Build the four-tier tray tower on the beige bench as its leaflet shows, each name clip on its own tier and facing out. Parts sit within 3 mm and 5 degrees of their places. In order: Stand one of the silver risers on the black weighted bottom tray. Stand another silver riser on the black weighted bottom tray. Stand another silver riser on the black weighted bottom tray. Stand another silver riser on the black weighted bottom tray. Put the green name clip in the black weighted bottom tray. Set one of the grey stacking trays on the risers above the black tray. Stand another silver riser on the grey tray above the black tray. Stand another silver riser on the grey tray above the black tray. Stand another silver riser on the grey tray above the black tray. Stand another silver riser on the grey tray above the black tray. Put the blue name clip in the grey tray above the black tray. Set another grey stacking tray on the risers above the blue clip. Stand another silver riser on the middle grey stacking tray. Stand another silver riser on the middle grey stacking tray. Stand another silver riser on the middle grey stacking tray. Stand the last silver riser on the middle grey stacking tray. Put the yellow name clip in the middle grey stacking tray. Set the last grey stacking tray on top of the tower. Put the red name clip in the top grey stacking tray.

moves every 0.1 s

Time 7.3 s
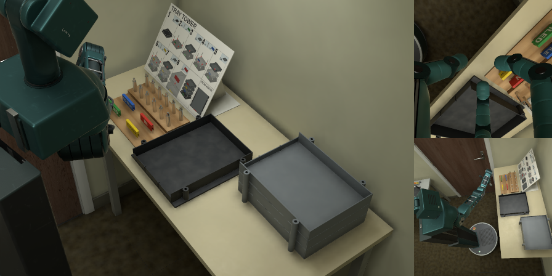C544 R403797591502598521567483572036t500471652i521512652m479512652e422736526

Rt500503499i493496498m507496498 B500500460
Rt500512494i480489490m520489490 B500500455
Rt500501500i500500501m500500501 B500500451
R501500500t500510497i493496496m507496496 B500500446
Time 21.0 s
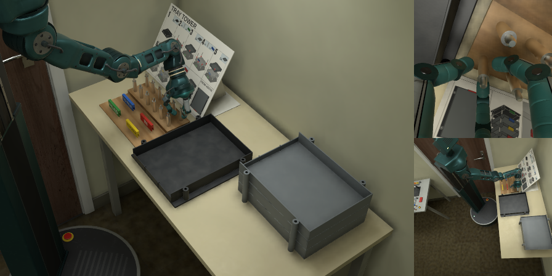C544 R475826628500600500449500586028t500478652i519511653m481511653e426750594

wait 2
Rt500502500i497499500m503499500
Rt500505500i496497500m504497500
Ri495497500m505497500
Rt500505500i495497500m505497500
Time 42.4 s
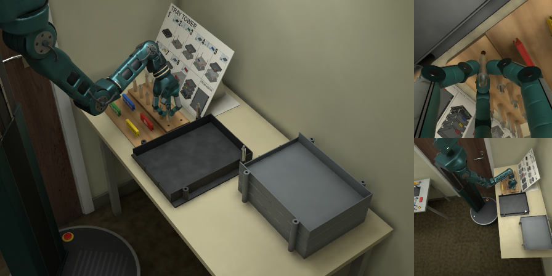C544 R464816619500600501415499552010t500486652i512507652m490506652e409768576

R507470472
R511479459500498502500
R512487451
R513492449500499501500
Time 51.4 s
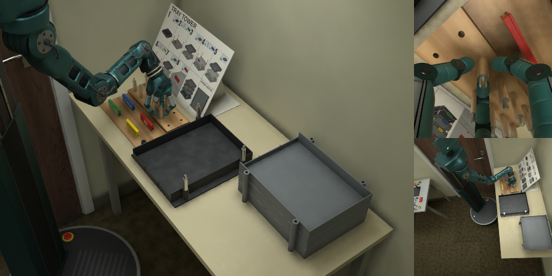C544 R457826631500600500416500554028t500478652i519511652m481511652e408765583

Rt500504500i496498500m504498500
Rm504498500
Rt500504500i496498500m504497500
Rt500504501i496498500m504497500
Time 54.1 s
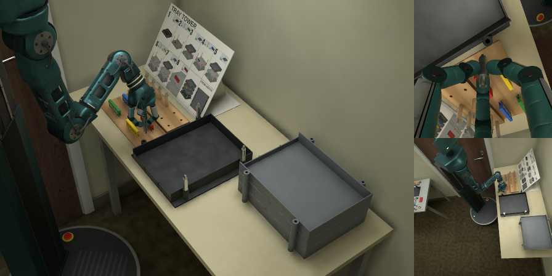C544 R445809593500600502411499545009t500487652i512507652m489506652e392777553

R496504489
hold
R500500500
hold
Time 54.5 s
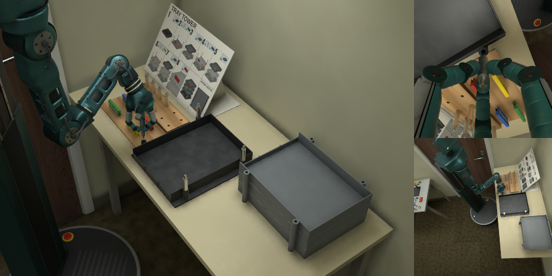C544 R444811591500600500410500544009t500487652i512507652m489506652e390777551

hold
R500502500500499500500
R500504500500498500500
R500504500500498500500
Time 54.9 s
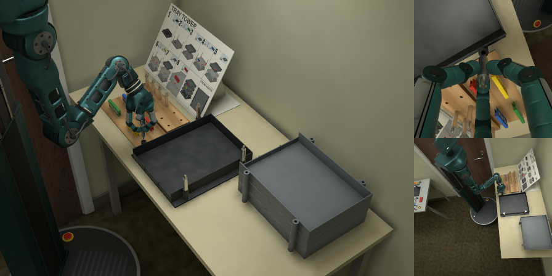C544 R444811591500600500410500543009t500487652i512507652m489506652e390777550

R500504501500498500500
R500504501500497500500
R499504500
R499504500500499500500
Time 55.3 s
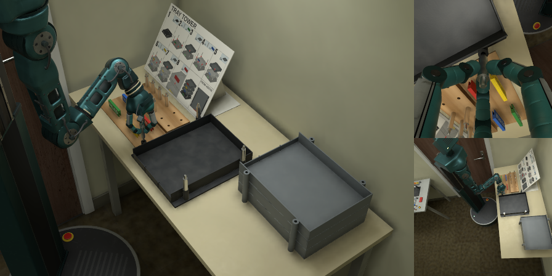C544 R444813591500600500408500540009t500487652i512507652m489506652e389777549

R500504500
R500503500
R500503500
hold
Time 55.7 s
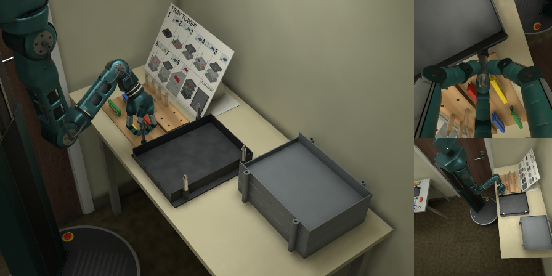C544 R444815591500600500408500539009t500487652i512507652m489506652e389777549

R500502500
R500503500
R500504500
R500505500
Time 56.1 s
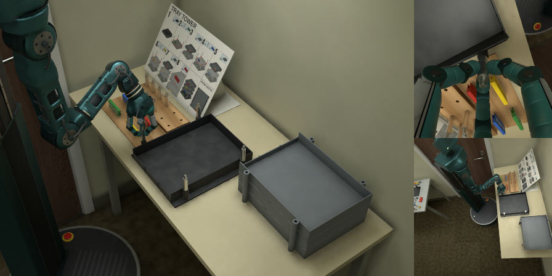C544 R444816591500600500408500539009t500487652i512507652m489506652e388778549

R500505500
R500504500
R500504500
hold
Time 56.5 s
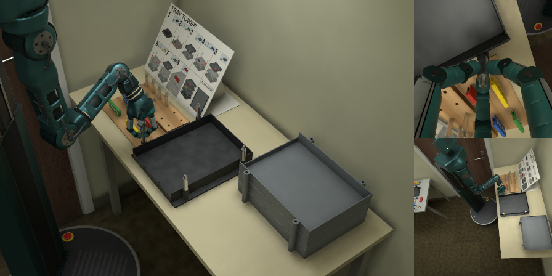C544 R444818591500600500408500539009t500487652i512507652m489506652e388778548

hold
hold
Rt500506498i492496496m508496496
Rt500501500i499500500m501500500
Rt500499500i501500500m499500500
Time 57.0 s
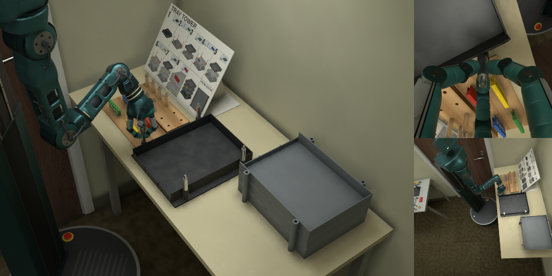C544 R444818591500600500408500539011t500486653i512507652m489507652e388778548

Rt500499500i501501500m499501500
Rt500498499i501501499m499501499
Rt500497499i502501499m498501499
Rt500495500i504503500m495503500
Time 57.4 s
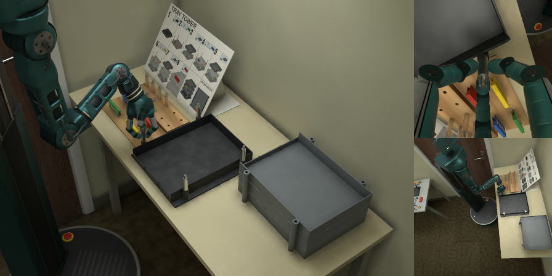C544 R444818591500600500408500539017t500483652i514508652m486508652e388778548

hold
hold
Rt500499500
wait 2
R500491500t500497500i502501500m498501500
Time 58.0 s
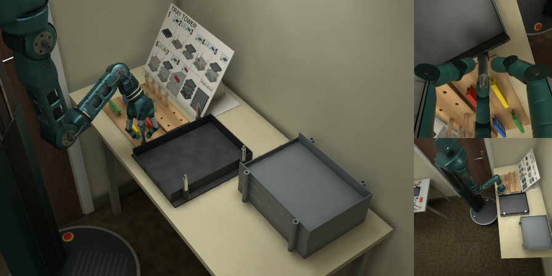C544 R444818591500600500408500539025t500480652i518510652m482510652e388778548

R500480501
R497470506500499499500i502501500m498501500
R494467515499498498500
R487480528499498499500
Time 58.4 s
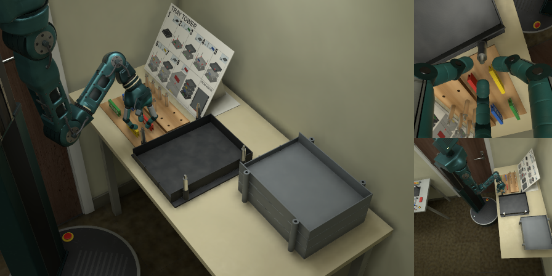C544 R443807594502600500408502538029t500477652i520511652m480511652e391777552

R481498540500498500500
R479511542500498500500
R480516537500499501500
R485515527
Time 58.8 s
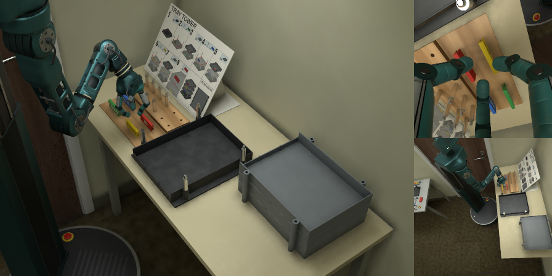C544 R434809611502600499407502536030t500477652i520512652m480512652e392776561

R490511518501500502500
R495505509
hold
R500500500
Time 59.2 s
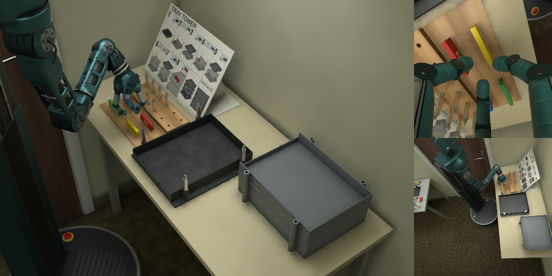C544 R431812616500600499407500536030t500477652i520512652m480512652e393775564

hold
hold
R500495500e500495500
R500487500e500487500
R500481500e500481500
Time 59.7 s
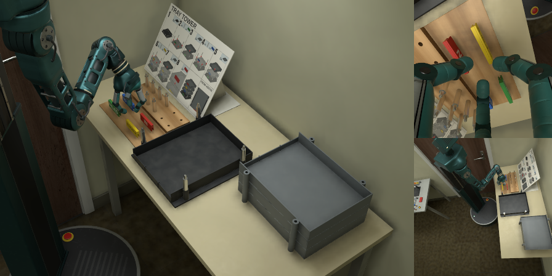C544 R431809616500600500407500536030t500477652i520512652m480512652e393773564

R500481500e500479500
R500485500e500483500
R500493500
hold
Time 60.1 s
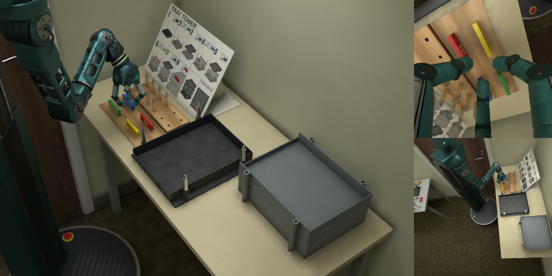C544 R431803616500600500407500536030t500477652i520512652m480512652e393766564

hold
R500499500
hold
hold
R496503506
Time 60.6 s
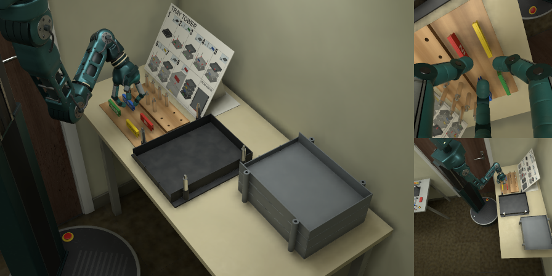C544 R431803616500600500407500536030t500477652i520512652m480512652e393766564

R492508513499501501500
R487514523499502501500
R482518531499502501500
R478520534499502502500
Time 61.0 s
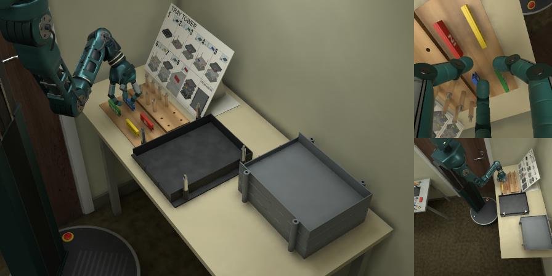C544 R425809625499600498407500538030t500477652i520512652m480512652e393764571

R477521536499503503500
R478521535499503503500
R480519531499502502500
R484516524500502502500
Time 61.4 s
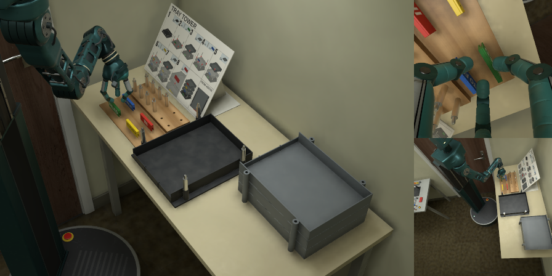C544 R416818640495600496409498541030t500477652i520512652m480512652e392759585

R489511516
R494506507
hold
hold
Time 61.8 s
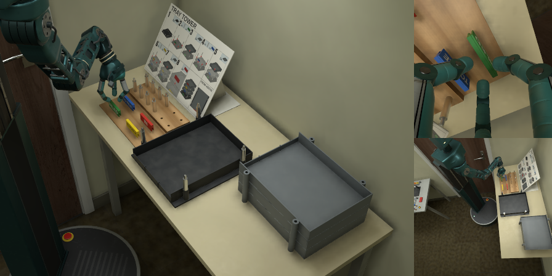C544 R412821645494600496410496543030t500477652i520512652m480512652e391756589

hold
R501506500
R501512501500500501500
R501517501
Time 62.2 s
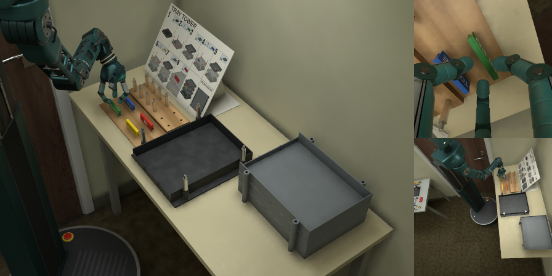C544 R413824645494600496410496543030t500477652i520512652m480512652e392756590

R501519500
R500516500
R500512500
R500507500
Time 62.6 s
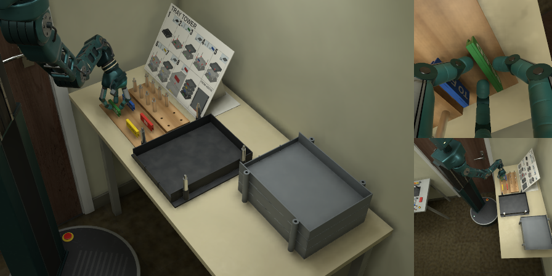C544 R413831645493600496410495543030t500477652i520512652m480512652e392755591

hold
hold
Rt500503500i498499500m502499500
Rt500505500i496498500m504497500
Rt500505500
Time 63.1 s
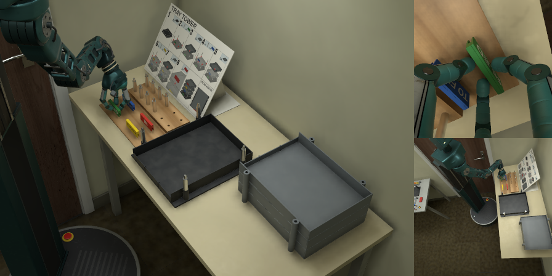C544 R413832645493600496410496543024t500480652i518510652m482510653e392755592

Rt500505500i496498500m505497500
Rt500505500i496498500m505497500
Rt500505500i496498500m505497500
Rt500505500i496497500m505497500
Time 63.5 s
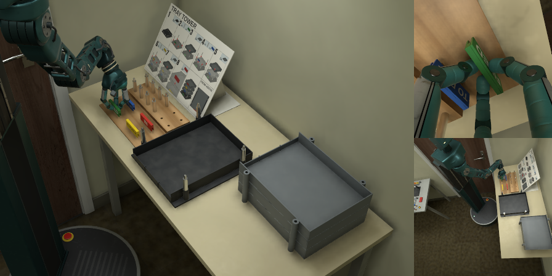C544 R413832645493600496410496543014t500486653i515509653m487507653e392755592

Rt500499500i500500499m505497500
Ri500500499m506497499
Rt500499500m507496499
Rt500505498i493496497m506497496
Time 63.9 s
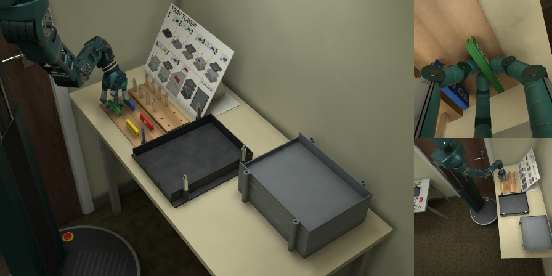C544 R413832645493600496410496543013t500485653i516509653m491505654e392755592

Rt500511495i486492493m512493492
Rt500515492i479488488m518490486
Rt500513493i479488487m518490487
Rt500510495i479488488
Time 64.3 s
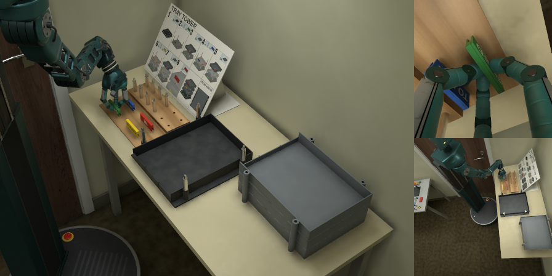C544 R413832645493600496410496543005t500493649i515509652m493504651e392755592

hold
hold
R500491500
R501480499
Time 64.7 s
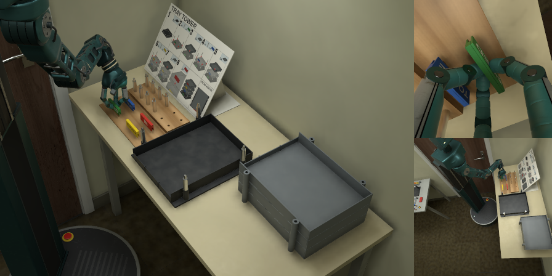C544 R413829645493600496410495543005t500493650i515509652m493504651e392755591

R507473493
R516470485499499501500
R526474476
R534480470499500501500
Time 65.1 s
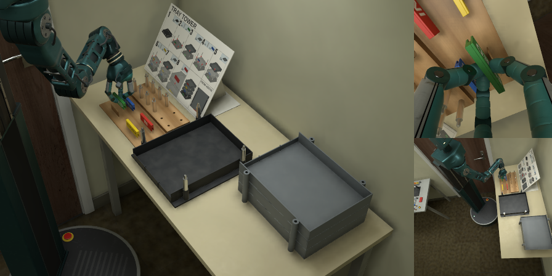C544 R421817637492600496409495542005t500493650i515509652m494504651e394759584

R537485466
R537487465498500501500
R537489465498501500500
R536489465
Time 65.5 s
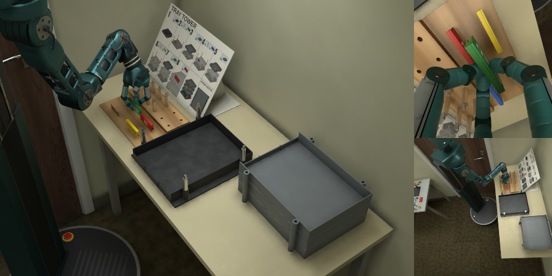C544 R438812622491599494410495543005t500493650i515509652m494504651e399762575

R535490463500501499500
R535491462500500498500
R532493460500500498500
R530495458
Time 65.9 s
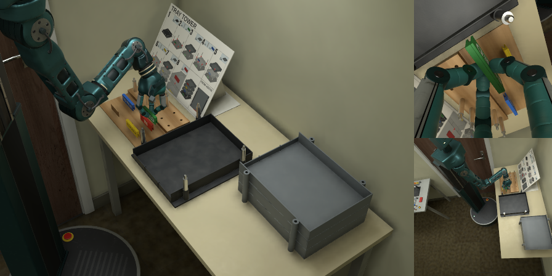C544 R453808605493600495410495543005t500493650i515509652m494504651e401765566

R525499456500500498500
R519503454500500498500
R512507452501499498500
R505511450
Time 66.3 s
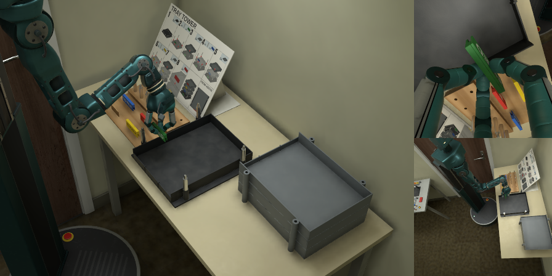C544 R460810584495600497410497542005t500493650i515509652m494504651e398767555

R497516451500498499500
R491520454499497500500
R489523458499497500500
R489524464500498500500
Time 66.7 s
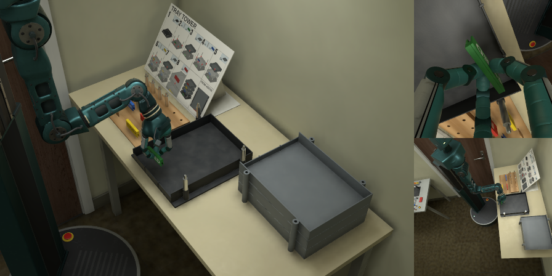C544 R457819564494600496408496539005t500493650i515509652m494504651e386769546

R490520473500499500500
R493514482
R497507491
hold
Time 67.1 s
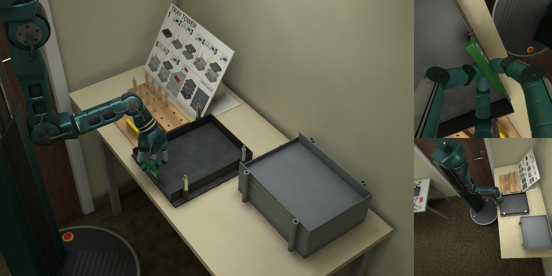C544 R454824557494600496408496539005t500493650i515509652m494504651e380768543

R500500501500499500500
hold
hold
hold
R500502500500502501500
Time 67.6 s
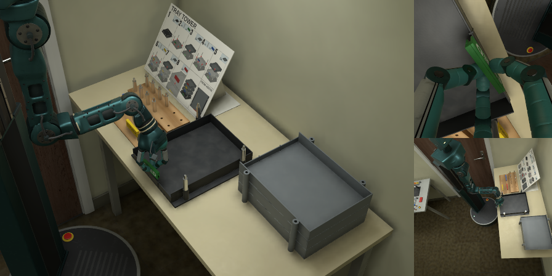C544 R454824558494600496407496538005t500493650i515509652m494504651e380768543

R500504500500504501500
R500505500500504501500
R499505501500504502500
R499504501
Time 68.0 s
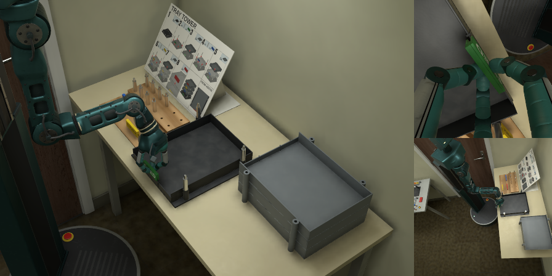C544 R454826558492600497410494543005t500493650i515509652m494504651e381768544

R500503500
R500503500
R500502500
R500502500
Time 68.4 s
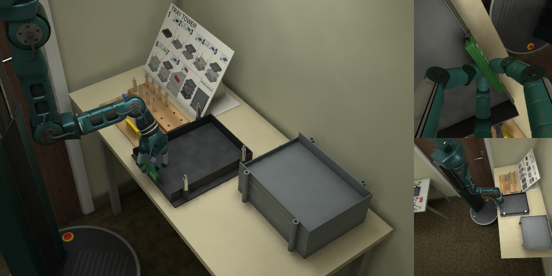C544 R454827558491600497410494544005t500493650i515509652m494504651e382768544

R501501500
R501501501
R501501501
R501501501
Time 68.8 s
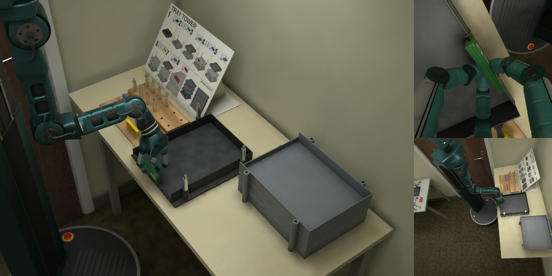C544 R454828558491600497410494544005t500493650i515509652m494504651e382768544

R501501500
R501502500
R501502500
R500503500
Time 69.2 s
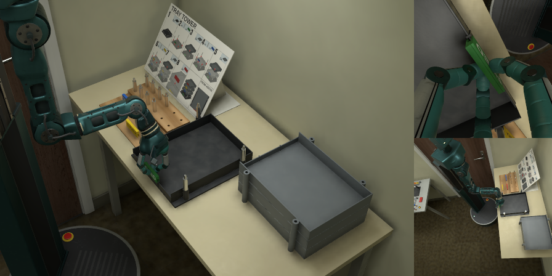C544 R454829558491600497410494544005t500493650i515509652m494504651e382768544

R500504500t500507496i482489490m513492491
R500504500t500505497i484491492m511494493
R500504500
R500504500
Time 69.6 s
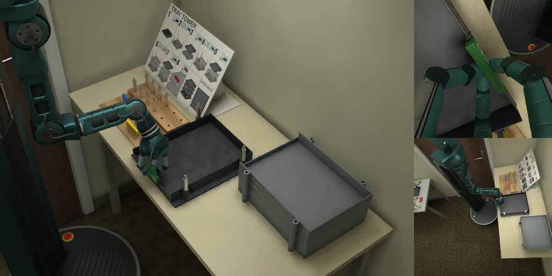C544 R454831558491600497410494544005t500492650i515509653m494504651e382768544

R500504500
hold
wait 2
Rt500504498i486492493m509495494
Rt500497500i493496496m500500498
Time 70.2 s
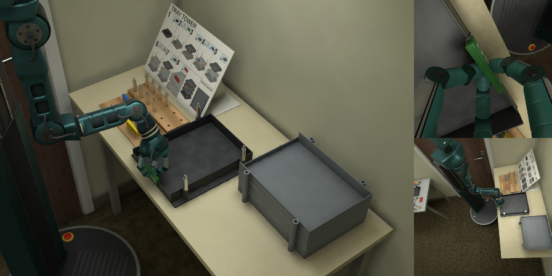C544 R454832558491600497410494544006t500492650i515509653m494504651e382768544

Rt500489502i501500499m491505501
Rt500487503i503502500m488507502
Rt500488502i504502500m488507502
Rt500495501m493504501
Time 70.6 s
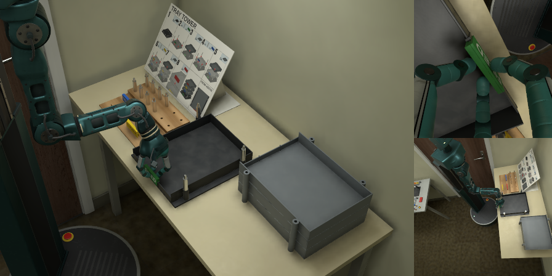C544 R454832558491600497410494544024t500479652i518510652m483510653e382768544

Ri501501500m498501500
hold
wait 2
R500493500t500499500i501500500m499500500
R500484500501501500500
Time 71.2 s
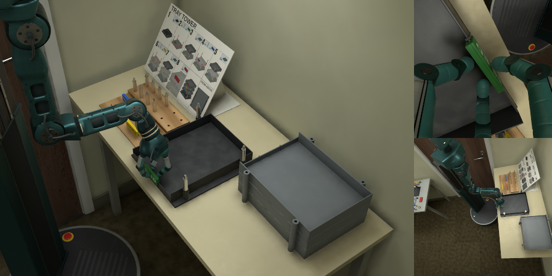C544 R454830558491600497410494544028t500478653i519511652m481511653e382768544

R502475498502505499500
R505470496502510498500
R511469492503515497500
R516471489504518497500
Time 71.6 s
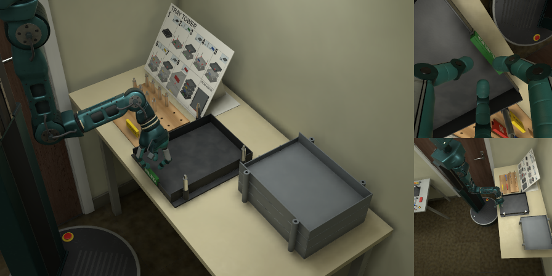C544 R457818556495600501417495556030t500477653i520512653m480512653e383769545

R515478491504516498500
R510486494503511499500
R505493497501505499500
hold
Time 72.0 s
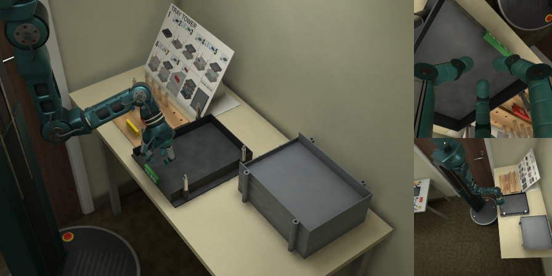C544 R462811553498600507428494569030t500477653i520512652m480512653e388769546

hold
hold
hold
B509500500
